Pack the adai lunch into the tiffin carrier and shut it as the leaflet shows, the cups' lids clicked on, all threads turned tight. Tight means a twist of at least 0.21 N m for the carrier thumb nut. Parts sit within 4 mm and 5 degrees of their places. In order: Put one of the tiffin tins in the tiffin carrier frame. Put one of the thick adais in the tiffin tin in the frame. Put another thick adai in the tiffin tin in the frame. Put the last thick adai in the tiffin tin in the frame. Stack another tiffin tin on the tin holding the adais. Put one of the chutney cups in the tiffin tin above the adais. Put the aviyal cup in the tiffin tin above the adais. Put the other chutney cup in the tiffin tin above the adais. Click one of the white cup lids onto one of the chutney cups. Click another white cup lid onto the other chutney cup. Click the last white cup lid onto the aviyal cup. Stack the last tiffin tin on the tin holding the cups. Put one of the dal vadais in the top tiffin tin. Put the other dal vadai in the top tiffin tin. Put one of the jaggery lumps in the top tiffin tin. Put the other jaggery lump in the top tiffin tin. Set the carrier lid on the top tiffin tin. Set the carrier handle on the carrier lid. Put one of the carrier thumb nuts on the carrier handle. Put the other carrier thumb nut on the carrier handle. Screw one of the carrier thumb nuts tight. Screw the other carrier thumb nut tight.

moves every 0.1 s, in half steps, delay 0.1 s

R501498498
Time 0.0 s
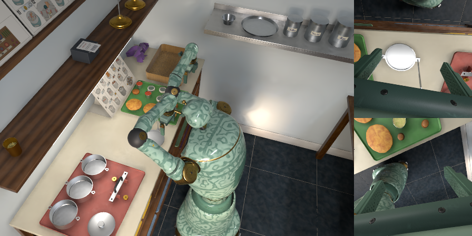C549 R533815617500600500547500588110e506795559 L500828521500600500453500412110e465770458

R501496498
R501488498e504488498 Le499496502
R504478498e508478496 L501502498e499490502
R504470498502500501500e511470493 Le499486502
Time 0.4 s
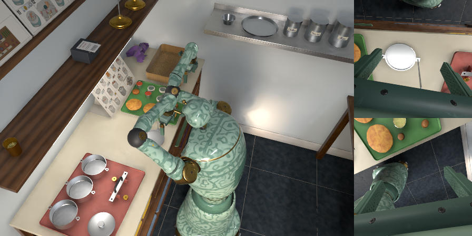C549 R534813617500600500547500588110e507792559 L500828521501600500453500412110e465769458

R504468498e512468495 Le499486502
R501464498e512464495 Le499484502
R500462500e514462496 Le500482503
R500464500e514464496 Le500482503
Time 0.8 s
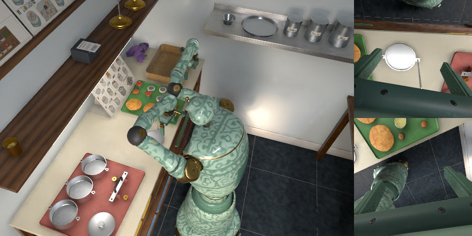C549 R534805617500600501547499588110e510785557 L500828521501600500453500412110e465766459

R500468500e511470496 L501498498e502486501
R500476500e508476499 L501498498e500488500
R497484500 L501498498
R500490500500500500500
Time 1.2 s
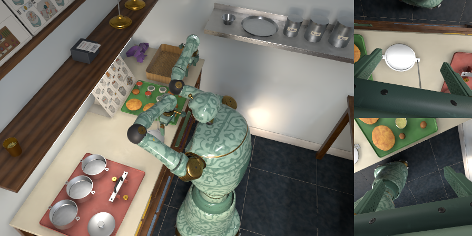C549 R534800617500600501547499588110e511779557 L500828521501600500453500412110e465763459

R500498500
hold
hold
R503498497500500500500
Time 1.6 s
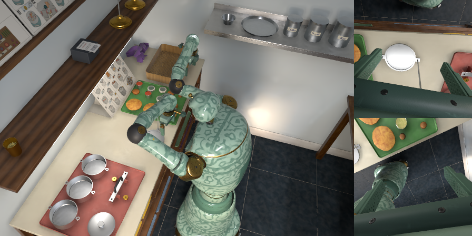C549 R533800617500600501547499588110e511779557 L500828521501600500453500412110e465763459

hold
R506500499500500497500
R519502502496504489500e500500503
R539504506495510478500e504496511
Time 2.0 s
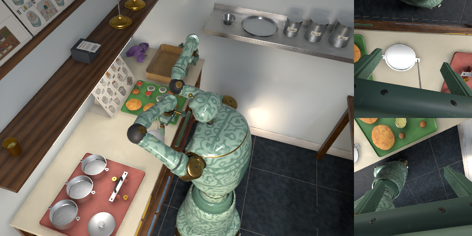C549 R535800617504600499548499588110e511779557 L500828521501600500453500412110e465763459

R561506511494514464500e504498511
R581504518494516451500e503504518
R592492526499518442500e504502524
R599480540505516437500e504502527
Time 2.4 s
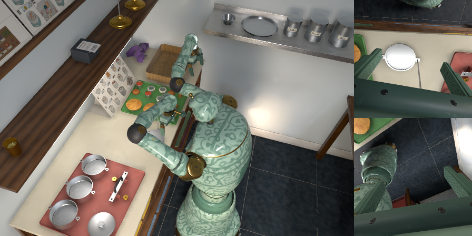C549 R548801620530595494555488583110e512779560 L500828521501600500453500412110e465763459

R601470554513512433500e504502527
R589462568519506433500e504504527 L500500500
R573454581525498438500e505502525
R558452587530492444500e505504522
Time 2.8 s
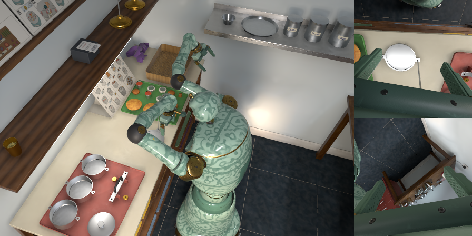C549 R569793635573568501545451575110e514779567 L500828521501600500453500412110e465763459

R541456585530486454500e505504522
R525464577526484465500e503506515
R512474561522486474500e502502510
R504484539516490484500e501504506
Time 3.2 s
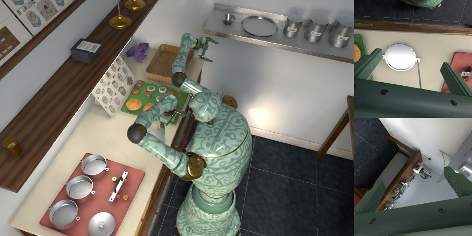C549 R575786650587547517525430567110e515780571 L500828521501600500453500412110e465763459

R503490518508494494500
hold
hold
hold
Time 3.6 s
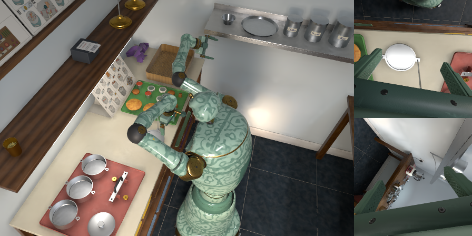C549 R575785653588542522519426565110e515780572 L500828521501600500453500412110e465763459

L482508475498516499460
L463518451498530499460
L451522437497536497460
L448522437497538497463
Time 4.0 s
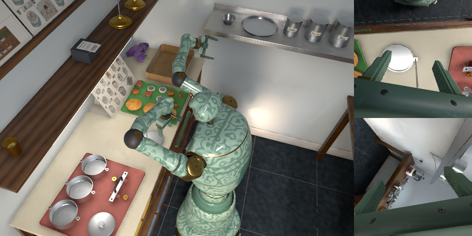C549 R575785653588542522519426565110e515780572 L495831515501600499441500419070e461767454

L450522438497540497500
L450524435497540497500
L450524435496538499500
L450522435496538499500
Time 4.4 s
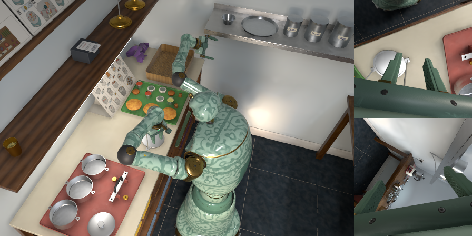C549 R575785653588542522519426565110e515780572 L484836502503600498421501439040e455776438

Re500502500 L450522435496538499500e492550431
L450522435496538499500
L448524437496540499500
L448522437496540499500
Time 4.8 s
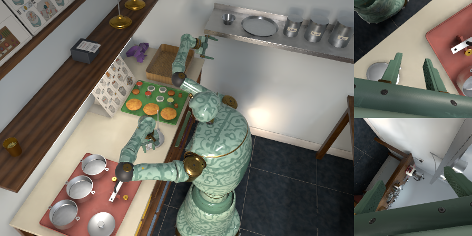C549 R575785653588542522519426565110e515780572 L472841487503600494405501468040e454789419

L448522437494538501500
L448522437494538501500
R500500500 L448522437494538501500
L447522436494540501500
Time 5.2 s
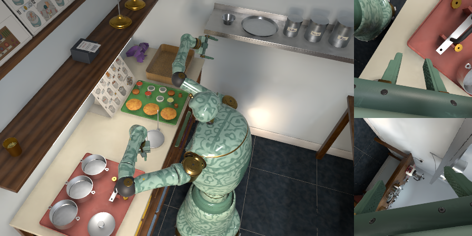C549 R575785653588542522519426565110e515780572 L461846473501600491400501495040e457797406

L447524436496540502500
L448522437497538500500
L447522436496538502500
L447522436496538502500
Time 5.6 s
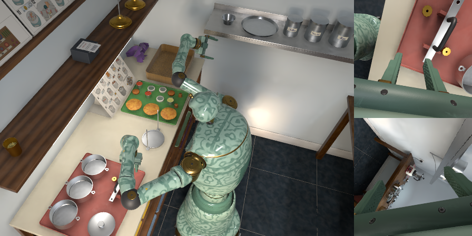C549 R575785653588542522519426565110e515780572 L451850462498599489402501520040e461802398

L448524437496538502500
L448522437496540502500
L447522438496540502500
L447522438497538503500
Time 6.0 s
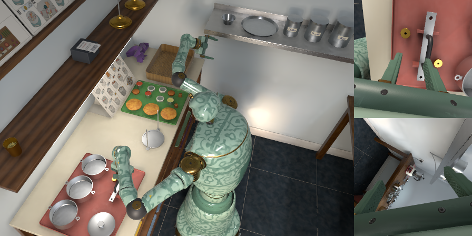C549 R575785653588542522519426565110e515780572 L438856447494599488414501551040e469807387

L449522440497538503500
L450522438497538503500
L447522438497538503500
L447522438497538503500
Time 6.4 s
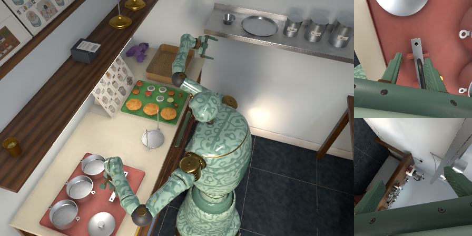C549 R575785653588542522519426565110e515780572 L428861435489599488429501570040e474809382

L449522442499538504500
L457518449499534504500
L473510470500520503500
L490504490
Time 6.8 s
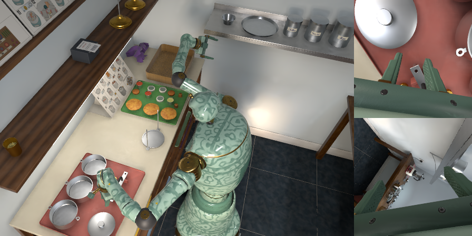C549 R575785653588542522519426565110e515780572 L418865424485598490449501586040e478809379

hold
L500498500499500502500
L500498500
hold
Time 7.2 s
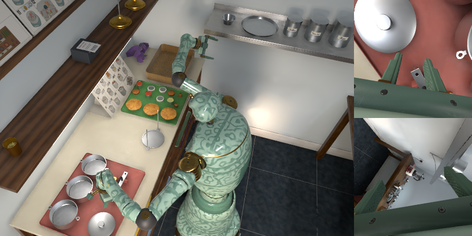C549 R575785653588542522519426565110e515780572 L418865423484598490450500586040e478809378

hold
hold
L502498501
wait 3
R518476500506502484500
R533454498508506468500e495524512
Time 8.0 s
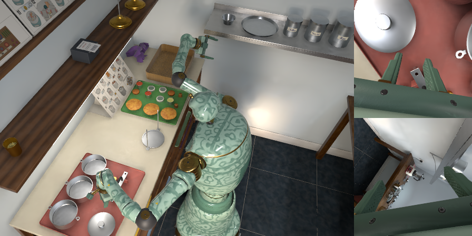C549 R575785653588542522519426565110e515780572 L418865424484598490450500586040e478809378

R535446498508508462500e495530512
R531442494508508462500e496532515
R525440492509508461500 L503500500
R518438491509506461500
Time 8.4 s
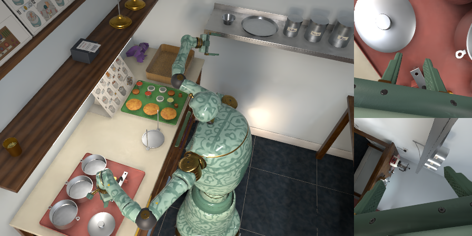C549 R582773652597514519501419559110e514788575 L418865424484598490450500586040e478809378

R513436490509506461500
R510436488509506461500
R506436487507506459500e500538513
R499436486506504461500
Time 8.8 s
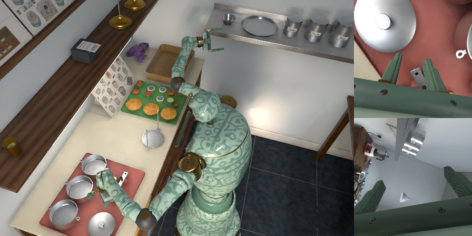C549 R584759650598485515480418554110e513797578 L418865424484598490450500586040e478809378

R491436485506504461500
R487436484505506460500
R481438485505506460500
R476438483505504460500
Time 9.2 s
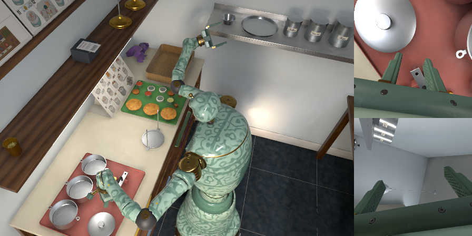C549 R582748648592461511462424553110e514803580 L418865424484598490450500586040e478809378

R471440482505504460500e509538515
R466442482505506460500
R461444481502506460500
R457448480502506460500
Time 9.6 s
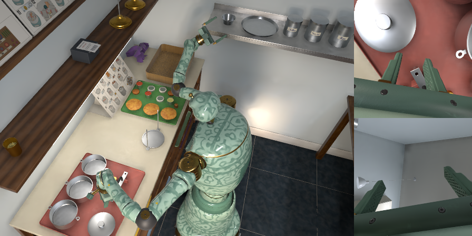C549 R576735644577437506443436552110e515811583 L418865424484598490450500586040e478809378

R452450479502506460500
R448452478502506460500
R445456478500506459500
R441462477499506460500
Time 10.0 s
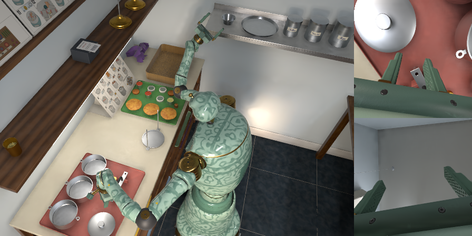C549 R566724640556417503430454554110e519819587 L418865424484598490450500586040e478809378

R438466475500508462500e525538520
R433468471500510462500e528536523
R430472468500510462500e534538528
R427476469500510462500e543538533
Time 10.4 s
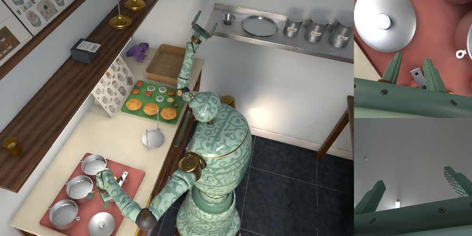C549 R552717634531405501423475559110e524827592 L418865424484598490450500586040e478809378

R427482466502510460500e549536535
R425488459502512460500e556534539
R421496451503514461500
R418502446505514463500
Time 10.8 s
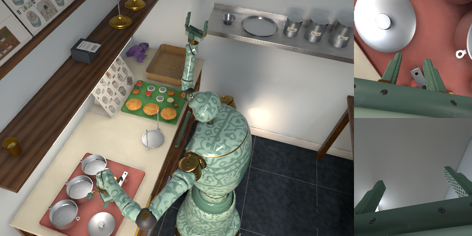C549 R534713626500400499425499566110e537836601 L418865424484598490450500586040e478809378

R419512438508512462500
R421520432510512462500
R422532431512510463500
R425544431512506463500e599482550
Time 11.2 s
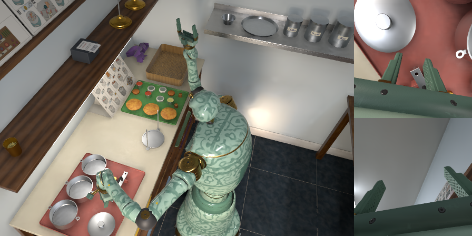C549 R516716613473404495434515573110e556838612 L418865424484598490450500586040e478809378

R433554437512504460500e601472544
R439562448510506459500e602462540
R452566461507506459500e604454534
R462570474505506460500e605448527
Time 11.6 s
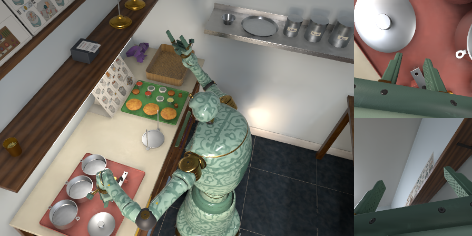C549 R504727602451414490441525577110e571834618 L418865424484598490450500586040e478809378

R472570487502506460500e600446517
R475566492500506462500e585444510
R463562485503506461500
R452556473509502461500
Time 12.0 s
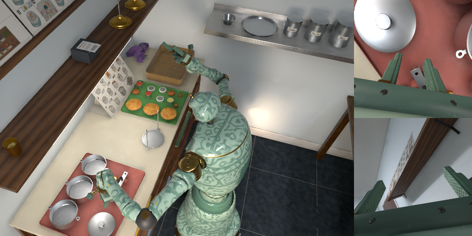C549 R496743598426434493456541580110e593820623 L418865424484598490450500586040e478809378

R451558475509502461500
R456562484509504461500
R461568494509504461500
R464572499507504459500
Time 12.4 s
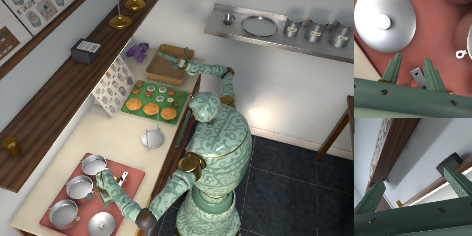C549 R487755594412454492468546583110e596811623 L418865424484598490450500586040e478809378

R466576503507504459500
R470580509507504459500
R475582511505504460500
R477582512505502460500
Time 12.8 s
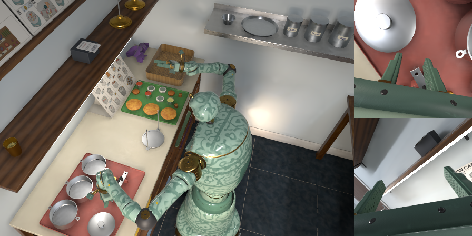C549 R479773596401485494487549586110e597804623 L418865424484598490450500586040e478809378

R480582512505502460500
R484584513505502460500
R488584511505500460500
R492584509505498460500
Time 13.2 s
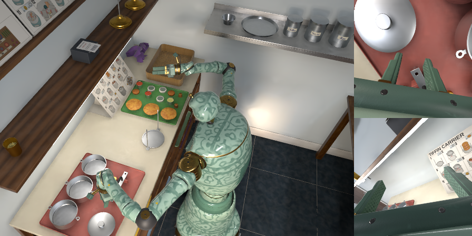C549 R475791599401514496503547588110e595802624 L418865424484598490450500586040e478809378

R495582509503496461500
R498582509503496461500
R502580507505496460500e477492502
R505578507505494460500e476486501
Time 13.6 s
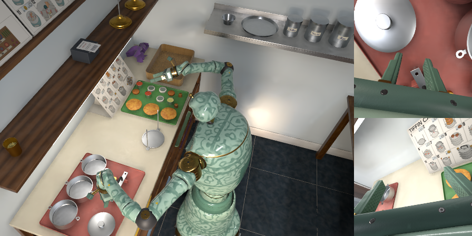C549 R474809601409541494513543590110e591801624 L418865424484598490450500586040e478809378

R509576508505494460500
R511574509503494461500
R515574507503492461500
R516570508503492461500
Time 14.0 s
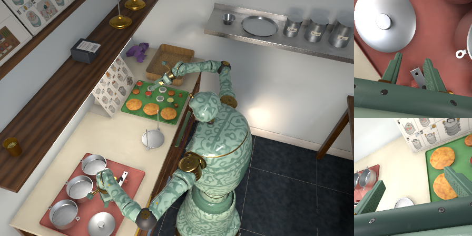C549 R475825603425565491520535591110e585800624 L418865424484598490450500586040e478809378

R518566510505494460500
R521564512506494461500
R523560513506492461500
R524558515506492461500
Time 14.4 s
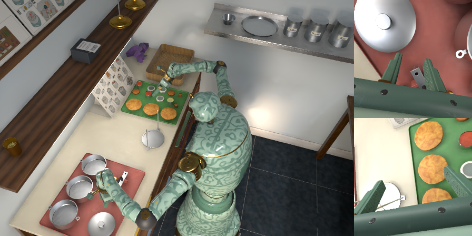C549 R479840605447584490523526594110e578800624 L418865424484598490450500586040e478809378

R524554517508494462500
R525550520509496464500
R527546524510496462500
R528542526512496460500
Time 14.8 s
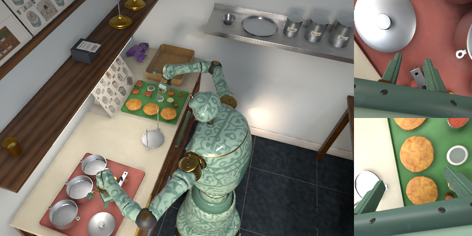C549 R484850608469595492525516596110e572799623 L418865424484598490450500586040e478809378

R527538527513496462500
R524532527512498466500
R516520518509498479500
R506506505504500493500
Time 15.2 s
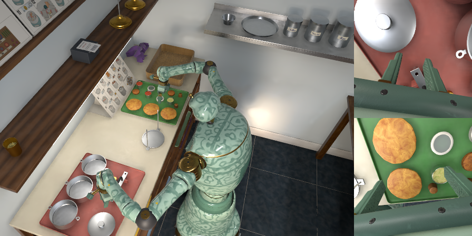C549 R490859614498600501524500597110e562798621 L418865424484598490450500586040e478809378

hold
R500498500
B500501499
B500508494
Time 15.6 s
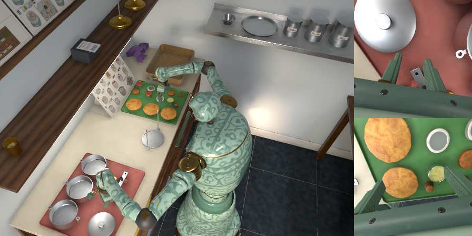C549 R490859615500600501524499597110e562798621 L418865424484598490450500586040e478809378

B500520485
B500532474
B500542466
B500546463
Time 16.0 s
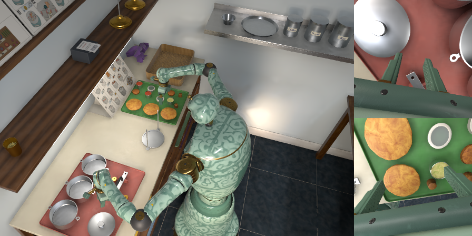C549 R493859611500600501530499595110e565798610 L410865424483598491454500589040e466809374

B500546463
B500541467
B499531475
B499517487
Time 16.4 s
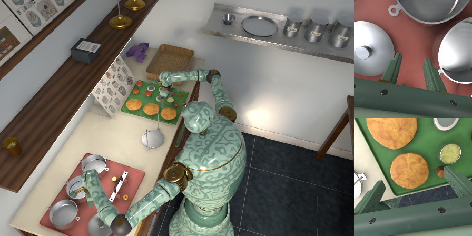C549 R497859603500600502538499592110e569798599 L398865425483598493463500593040e451809371

hold
hold
hold
hold
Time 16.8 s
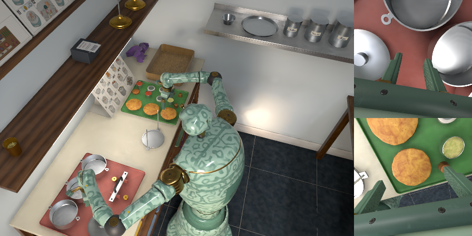C549 R498859602500600501541499591110e570798595 L395865426483598493465500594040e447809370

L481500482500512500500
L461500465499526502500
L450500457500532503500
L446498456500532503500
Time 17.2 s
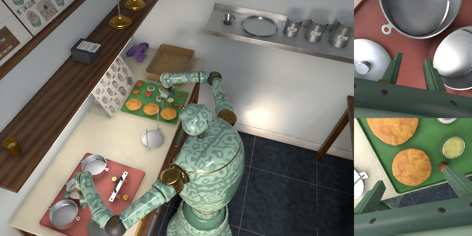C549 R498859601500600501540499591110e570798595 L391865422482598494474501596040e447808369

L446498456500532503500
L449500455500534503500
L449500455500534503500
L447498454502532504500
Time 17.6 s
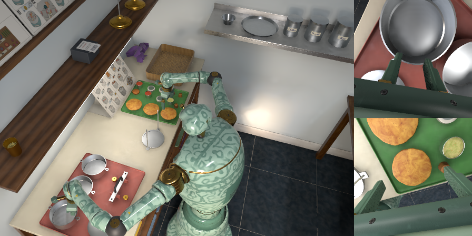C549 R498859601500600501540499591110e570798595 L378865411479598500501500600040e448808369

L447498457502532504500
L449498455499534504500
L451500459500532503500
L458500463500526503500
